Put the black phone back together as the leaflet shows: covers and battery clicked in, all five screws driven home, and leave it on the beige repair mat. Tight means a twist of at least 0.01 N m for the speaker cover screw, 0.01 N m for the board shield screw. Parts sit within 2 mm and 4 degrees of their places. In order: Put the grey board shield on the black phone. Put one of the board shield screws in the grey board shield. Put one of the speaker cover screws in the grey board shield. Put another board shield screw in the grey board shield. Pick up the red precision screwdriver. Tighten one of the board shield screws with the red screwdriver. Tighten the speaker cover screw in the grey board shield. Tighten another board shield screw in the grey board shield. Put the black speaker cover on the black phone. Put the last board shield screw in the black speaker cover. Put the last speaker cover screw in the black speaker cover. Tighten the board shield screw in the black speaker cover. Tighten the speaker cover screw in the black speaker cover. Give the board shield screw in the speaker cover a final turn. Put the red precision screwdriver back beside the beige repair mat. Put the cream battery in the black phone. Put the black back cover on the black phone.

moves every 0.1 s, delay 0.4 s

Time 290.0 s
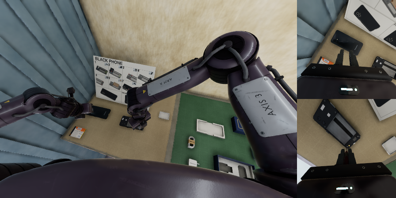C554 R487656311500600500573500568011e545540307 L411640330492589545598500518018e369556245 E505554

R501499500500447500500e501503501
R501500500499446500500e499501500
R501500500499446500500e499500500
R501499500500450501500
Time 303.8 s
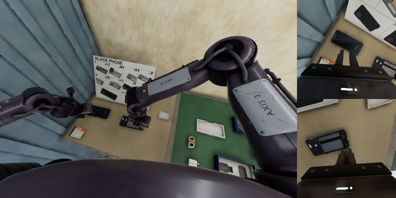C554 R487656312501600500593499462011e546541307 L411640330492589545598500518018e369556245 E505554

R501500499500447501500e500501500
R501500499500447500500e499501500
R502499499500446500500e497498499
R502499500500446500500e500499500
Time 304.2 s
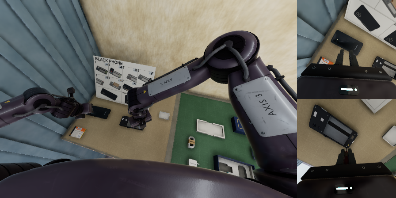C554 R487656311500600500585500552011e545540307 L411641330492589545598500518018e369556245 E505554

R502499500500447501500e500501500
R501500500500447501500e499501500
R501500500500446500500e498501500
R501499500500446500500e500504501
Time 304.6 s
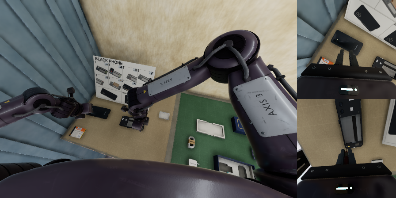C554 R488656312500600500520500598011e545539307 L411640330492589545598500518018e369556245 E505554

R501499500500450500500
R501500500500470500500
R500500499500490500500
hold
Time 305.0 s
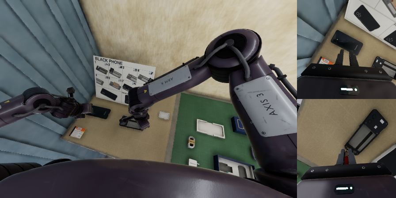C554 R488656312500600500441500581011e545539307 L411640330492589545598500518018e369556245 E505554

R501500499
hold
hold
hold
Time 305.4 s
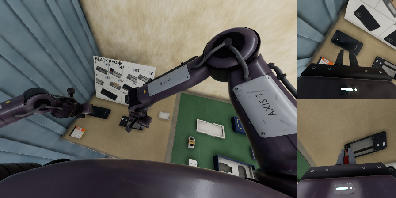C554 R488657312500600499410501544011e544538306 L411641330492589545598500518018e369556245 E505554

R501503498
R501507498500504500500
R501505499501523500500
R501505498501543500500
R502505498500552500500
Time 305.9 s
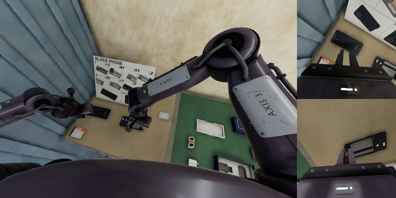C554 R488657312500600499410500545011e544538306 L411641330492589545598500518018e369556245 E505554

R501505498500554501500
R501505498500554501500
R501505498500554500500
R501505497500554500500
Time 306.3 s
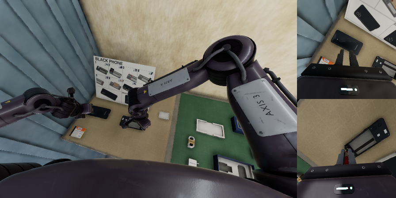C554 R488658313501600500438500579011e546542308 L411641330492589545598500518018e369556246 E505554

R501505497500555500500
R501505498500555501500
R500505498500554501500
R500505498500555500500
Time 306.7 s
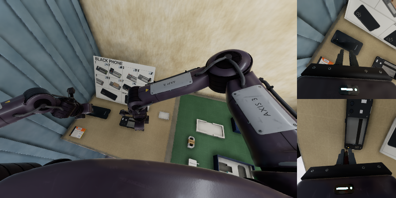C554 R488658312501600500515500599011e551550309 L411641330492589545598500518018e368556245 E505554

R500505498500555500500e500515499
R500505499500554500500e501508499
R500505499500554500500e497502500
R501505499500555500500e497501500
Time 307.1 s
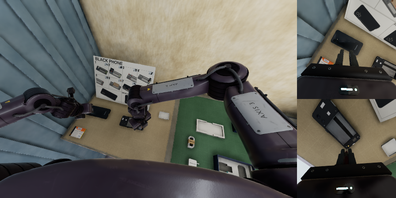C554 R487658312500600500583499556011e554559309 L411641330492589545598500518018e368556245 E505554

R501505499500555500500e500504499
R501505500500554500500e500505499
R502505500500554500500e498501500
R502505500500555500500e498503500
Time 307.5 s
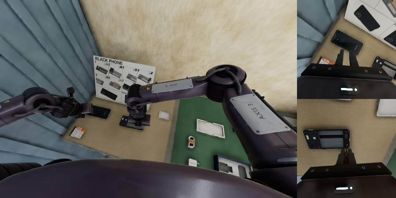C554 R487657312501600500597499476011e555561309 L411640330492589545598500518018e368556245 E505554

R502505500500555499500e497502500
R502505500500554499500e500507499
R503505500501554500500e501505499
R503505500501555500500e498501500
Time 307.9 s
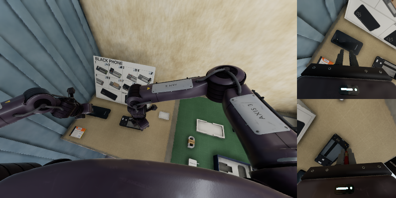C554 R487658312500600499548499413011e555561309 L411641330492589545598500518018e368556245 E505554

R503505500500555499500e498500500
R503505499500554499500e500508499
R503505499500550500500e503515498
R504505499500532500500e502510499
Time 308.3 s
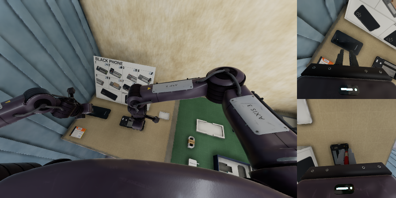C554 R487658313500600500468500405011e555563309 L411641330492589545598500518018e369556245 E505554

Re501506499
hold
R503505499
R503504499
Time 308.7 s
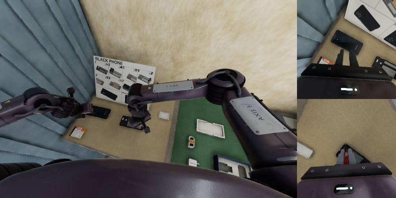C554 R487657313500600500412500452011e556564308 L411641330492589545598500518018e369556245 E505554

R503500499e496495501
R503496499500497499500e495486502
R502496499500478500500e494482502
R500497499500457500500e493481501
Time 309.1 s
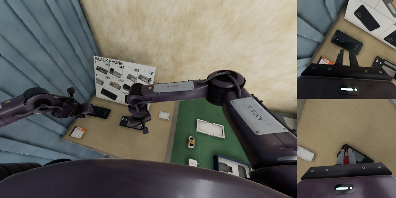C554 R487658313499600500410499456011e557565308 L411641330492589545598500518018e369556245 E505554

R500498498500448500500 Le500501501
R500499498500447500500e491484500
R500500498500447500500
R500499499500447501500
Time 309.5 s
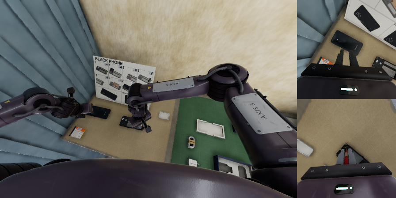C554 R487657313500600500423500436011e555560308 L411641330492589544598500518018e369556245 E505554

R501499498500446501500
R501499498500446500500
R501500498500447500500
R500500498500447500500
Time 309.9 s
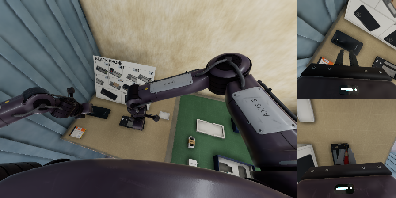C554 R487656312501600500484500401011e552553309 L411640330492589545598500518018e369556245 E505554

R501499498500446501500e487481496
R502499498500446501500
R502499498500447500500e494493498
R502499498500447500500e499500500
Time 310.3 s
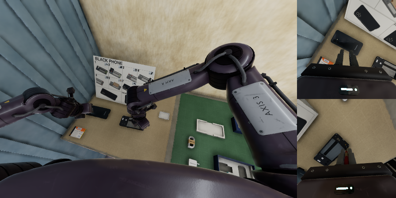C554 R487657312501600499570499428011e549546308 L411640330492589545598500518018e369556245 E505554

R502499499500447501500e500501500
R502500499500447501500e500500500
R502500499500447500500e499500500
R502499499500446500500e499500500
